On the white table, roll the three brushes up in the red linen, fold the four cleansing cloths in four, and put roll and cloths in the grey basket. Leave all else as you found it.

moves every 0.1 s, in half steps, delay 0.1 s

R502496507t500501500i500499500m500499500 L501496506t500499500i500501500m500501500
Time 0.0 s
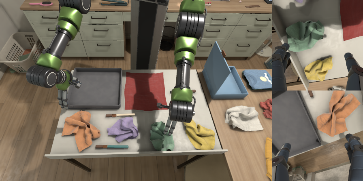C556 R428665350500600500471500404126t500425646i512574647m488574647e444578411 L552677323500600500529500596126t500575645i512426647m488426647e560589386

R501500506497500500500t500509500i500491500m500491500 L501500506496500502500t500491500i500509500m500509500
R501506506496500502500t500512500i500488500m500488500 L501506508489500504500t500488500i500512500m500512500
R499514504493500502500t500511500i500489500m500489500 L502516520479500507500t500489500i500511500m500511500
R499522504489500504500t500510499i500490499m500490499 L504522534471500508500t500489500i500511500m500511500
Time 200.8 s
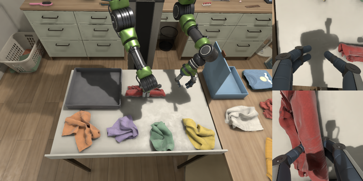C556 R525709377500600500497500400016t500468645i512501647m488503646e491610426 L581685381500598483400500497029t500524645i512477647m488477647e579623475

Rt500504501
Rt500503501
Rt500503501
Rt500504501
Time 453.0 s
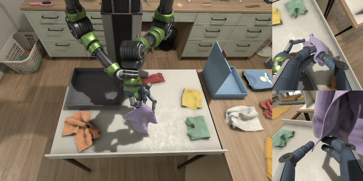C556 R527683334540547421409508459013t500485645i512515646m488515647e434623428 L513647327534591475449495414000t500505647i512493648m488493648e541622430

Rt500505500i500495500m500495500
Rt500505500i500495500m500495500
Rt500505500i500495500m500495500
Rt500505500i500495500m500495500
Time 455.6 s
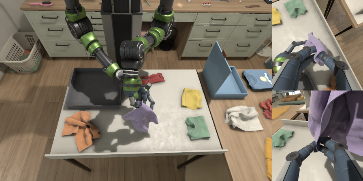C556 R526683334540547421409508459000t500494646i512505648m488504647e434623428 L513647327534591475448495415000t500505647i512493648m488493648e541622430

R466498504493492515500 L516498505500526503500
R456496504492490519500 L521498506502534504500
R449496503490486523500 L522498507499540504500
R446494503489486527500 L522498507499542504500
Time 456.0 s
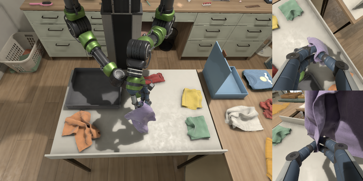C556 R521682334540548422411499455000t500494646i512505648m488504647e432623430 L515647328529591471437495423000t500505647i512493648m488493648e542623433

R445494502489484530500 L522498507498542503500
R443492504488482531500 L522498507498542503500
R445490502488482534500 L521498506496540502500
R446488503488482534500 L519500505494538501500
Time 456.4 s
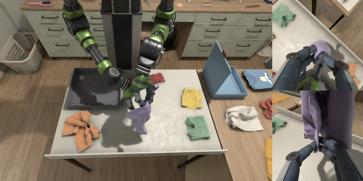C556 R511681334539549422418480446000t500495646i512505648m488504647e428622435 L519647328518591464419493442000t500505647i512493648m488493648e544622439

R448484502487482536500 L518502506492536501500
R450480501487480536500 L516504505489534501500
R453478501487480536500 L515506507489530501500
R456474501487482536500 L513506506487528500500i500515493
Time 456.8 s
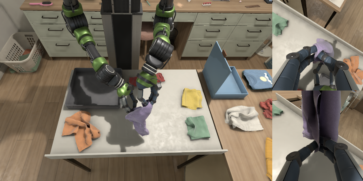C556 R503679334538551423431461440000t500495646i512505647m488504647e427622439 L522648329510589456409490459000t500505647i512493648m488493648e544622443

R458474502487482536500 L512508504488528498500
R460472502487482536500 L509510505487530497500
R465470503485482534500 L508510506485530496500
R468466502485482534500 L505510507484532495500
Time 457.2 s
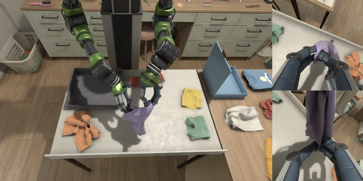C556 R497675334536553423445446437000t500495646i512504647m488504647e426622441 L523649329504587450404489473000t500505647i512493648m488493648e544622445

R469464504485482534500 L503510505483532492500
R469462504484482536500 L502512507483534489500
R472460503484482536500 L501514506483534489500
R475458503485482534500 L502514507483534489500
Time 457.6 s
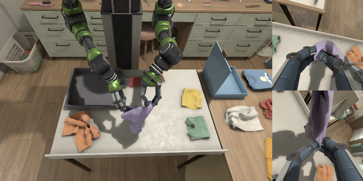C556 R491668334533553422466430438000t500495646i512504647m488504647e425621443 L523651330497581441400492495000t500505647i512493648m488493648e543621449

R479458504487482533500 L502514504483534489500
R482460503489484530500 L501512506485532490500
R488466503490488525500 L502510504488524493500
R490474503491492518500 L502508504491518495500
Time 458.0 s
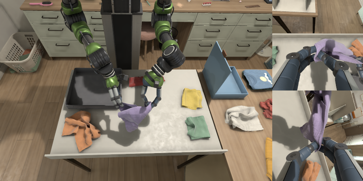C556 R488662335532553422485421440000t500496646i512504647m488504647e425621443 L524653330490576435401498513000t500505647i512493648m488493648e542621449

R496484502 L500504503495510496500
hold
hold
hold
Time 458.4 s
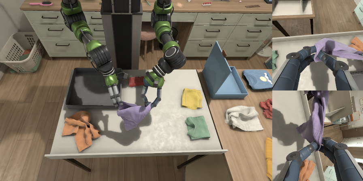C556 R488660335531553421489419442000t500496646i512504647m488504647e425621443 L524654330488575434402500518000t500505647i512493648m488493648e542621449

hold
hold
hold
hold
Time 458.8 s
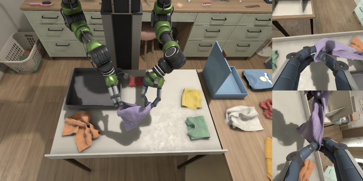C556 R488660334531553421489419442000t500496646i512504647m488504647e425621443 L524654330488575435402500518000t500505647i512493648m488493648e542621449

L500500503
Lt500487493i500511495m500510495
Lt500502497i500498498m500498498
Lt500517499i500486499m500486499
Lt500519499i500483499m500483499
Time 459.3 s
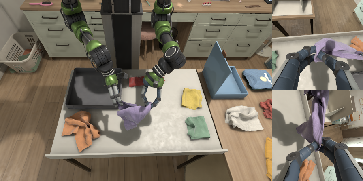C556 R488660334531553421489419442000t500495646i512504647m488504647e425621443 L524654330488575435402500518001t500509645i512491646m488490646e542621449

Lt500519500i500483500m500484500
Lt500509500i500491500m500492500
Lt500503500i500497500
hold
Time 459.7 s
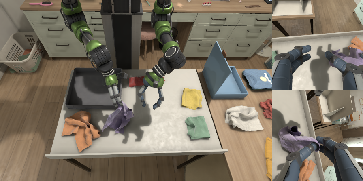C556 R488660334531553421489419442000t500495646i512504647m488504647e425621443 L524654330488575434402500518033t500526645i512476646m488476646e542621449

hold
hold
hold
hold
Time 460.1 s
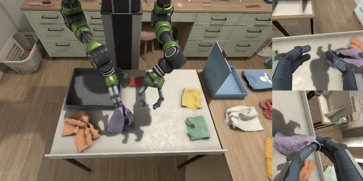C556 R488660335531553421489419442000t500495646i512504647m488504647e425621443 L524654330488575434402500518033t500525645i512476646m488476646e542621449

R498496503500498503500 L502494507
R496490502499496504500 L507486513497502500500
R496480502498494509500 L514478527496504499500
R494472501497492510500 L520472539494504501500
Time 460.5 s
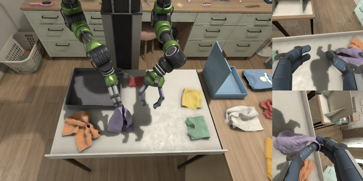C556 R487660335531553421491419442000t500495646i512504647m488504647e425621443 L524653331488574434402500518033t500525645i512476646m488476646e542621450

R494462501494490513500 L517476549493506502500
R492458501493488515500 L512488556490508503500
R492454501494488518500 L504508557489510501500
R490456503495490516500 L498524554489512501500
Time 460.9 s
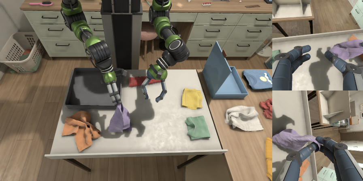C556 R486654334532553421500417444000t500495646i512504647m488504647e425621442 L527650338485571432402500522033t500525645i512476646m488476646e539620456

R492458501494492513500 L493538551489512501500
R493462502496492512500 L492546545490512503500
R494464501494492511500 L489550540489512504500
R494466501495494509500 L487552536489510504500
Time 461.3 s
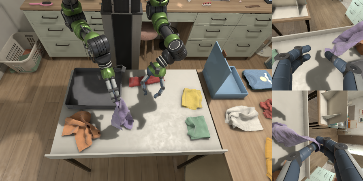C556 R485647334532554422510416447000t500496646i512504647m488504647e426622441 L526656346479567428404500528033t500525645i512476646m488476646e536617465

R494470501495496509500 L485554532489510504500
R497472500497496508500 L482554529490510503500
R497474500498496506500 L479556527490508503500
R497478500498496506500 L476556524493508502500
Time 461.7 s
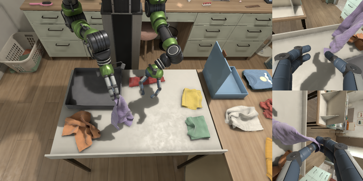C556 R484642334531553421516415449000t500496646i512504647m488504647e426622440 L523666351473561426406500534033t500525645i512476646m488476646e534615469

R496480502498496506500 L474556523493508502500
R499482502 L472554519493508502500
R499486502498498503500 L473552514493506502500
R499490502 L473548512495504503500
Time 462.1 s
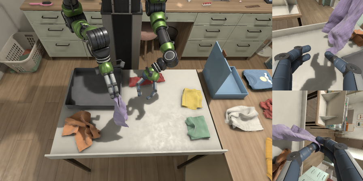C556 R484639334531553421519415450000t500496646i512504647m488504647e427622439 L518675355469558424408501538033t500525645i512476646m488476646e535615470

R499492502499498502500 L477540507496502502500
L481530505
L488518503497502500500
hold
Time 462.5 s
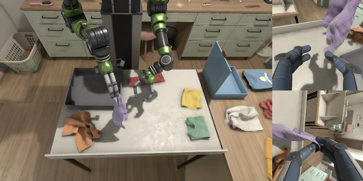C556 R484638334532553421520415451000t500496646i512504647m488504647e427622439 L515680355468556424408501539033t500525645i512476646m488476646e537615470

hold
hold
L500500500
hold
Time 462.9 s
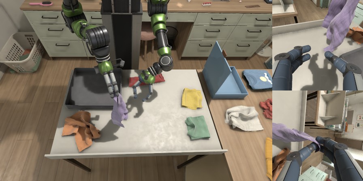C556 R484638334532553421520415451000t500496646i512504647m488504647e427622439 L515681355467555423408501540033t500525645i512476646m488476646e537615469

hold
hold
hold
hold
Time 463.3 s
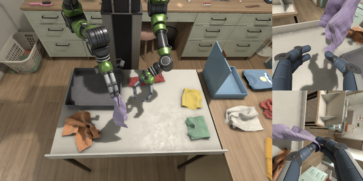C556 R484638334532553421520415451000t500496646i512504647m488504647e427622439 L515681355467555423408501540033t500525645i512476646m488476646e537615469

hold
hold
hold
hold
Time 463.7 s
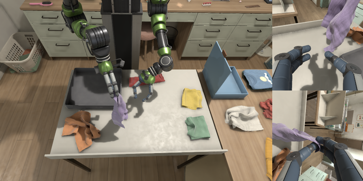C556 R484638334532553421520415451000t500496646i512504647m488504647e427622439 L515681355467555423408501540033t500525645i512476646m488476646e537615469

hold
hold
hold
hold
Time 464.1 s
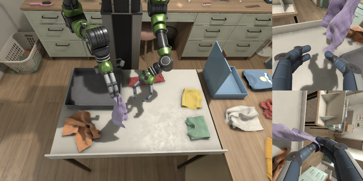C556 R484638334532553421520415451000t500496646i512504647m488504647e427622439 L515681355467555423408501540033t500525645i512476646m488476646e537615469

hold
hold
hold
R497498500500494500500 L503500500500504500500
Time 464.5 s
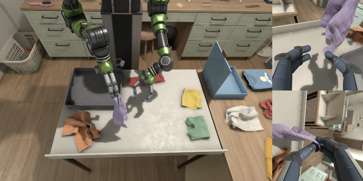C556 R484638334532553421520415451000t500496646i512504647m488504647e427622439 L515681355467556423408501540033t500525645i512476646m488476646e537615469

R496498499500488500500 L505502497499506502500
R494496495502478501500 L507506491498512503500
R492496494502472501500 L508508486496514502500
R491496493502466501500 L510508485495518503500
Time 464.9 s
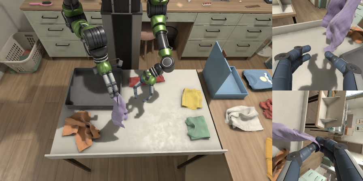C556 R483638334539554425525416452000t500496646i512504647m488504648e428622439 L516682354463554425410500544033t500525645i512476646m488476646e536617465

R491498493500466500500 L511508483495518503500
R491498493500464500500 L509508482496518505500
R492496494500464500500 L509508482498518503500
R492496494502464501500 L506508482498518503500
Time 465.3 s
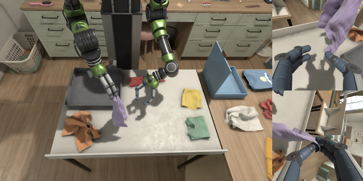C556 R482637332553554435534416458000t500496646i512503647m488504648e430622437 L517683351454551428415499553033t500525645i512476646m488476646e536619458

R492498494502466501500 L505508481496520502500
R491498493500466503500 L503508480496520502500
R492498494500466503500 L503508480496520502500
R492498494500464503500 L503508480498520503500
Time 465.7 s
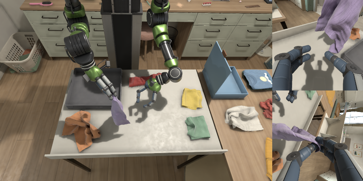C556 R481637331564555446542416465000t500496646i512503646m488504648e432622433 L517684348446549432422500562033t500525645i512476646m488476646e538621449

R492496494502464501500 L505506478498520503500
R492496494502464501500 L503506477498520503500
R492496494502466501500 L503506477496518502500
R494498495500468500500 L502506478498518503500
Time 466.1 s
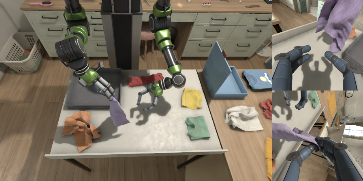C556 R480637330573556461549417473000t500496646i512503646m488504648e433623427 L518686344438547438429499571033t500525645i512476646m488476646e541622440

R495498496500470500500 L502504481498516503500
R494498498500476500500 L501502486499514502500
R496498499500482500500i500488495 L500502490499510502500
hold
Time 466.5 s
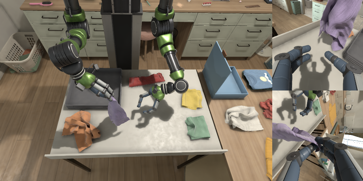C556 R480637330578556471552417480000t500496646i512502646m488504648e434622422 L518686341432546442435499576033t500525645i512476646m488476646e543623434

hold
R499500502499498502500
hold
hold
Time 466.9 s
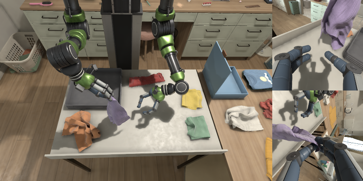C556 R479637330579556474553417482000t500496646i512502646m488504648e434622421 L518687341431545443436499577033t500525645i512476646m488476646e543623432

hold
hold
hold
R500498503
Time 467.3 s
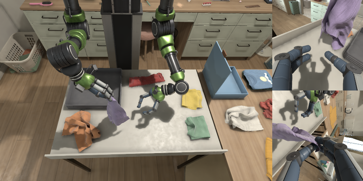C556 R479637330578556474553417482000t500496646i512502646m488504648e434622421 L518687341431545443436499577033t500525645i512476646m488476646e543623432

hold
hold
hold
hold
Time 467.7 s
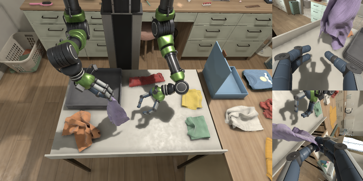C556 R479637330578556474553417482000t500496646i512502646m488504648e434622421 L518687341431545443436499577033t500525645i512476646m488476646e543623432

hold
hold
hold
hold
L494498498498502499500t500498500i500503500m500503500
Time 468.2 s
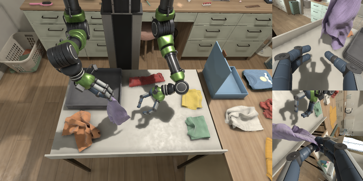C556 R479637330578556474553417482000t500496646i512502646m488504648e434622421 L518687341431545443436499577033t500525645i512476646m488476646e543623432

L486500492498504499500i500501500m500502500
L477500487497506500500t500493498i500505499m500505499
L471500482497506500500t500499500i500501500m500501500
L467500481499506502500t500494499i500505499m500505499
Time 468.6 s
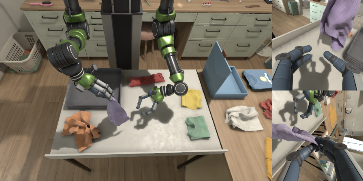C556 R479637330578556474553417482000t500496646i512502646m488504648e434622421 L516687339430545444438500578026t500521644i512479646m488479646e544623431

L465500480499506502500t500500501i500500501m500501500
L463500479t500502501i500499501m500499501
L465500477498504499500
L465500477
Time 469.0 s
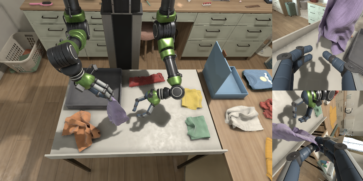C556 R479637330578556474553417482000t500496646i512502646m488504648e434622421 L509687335428544446440500580026t500522645i512479647m488479647e544622426

L466500478m500499500
L466500478
L466500478
L468500479
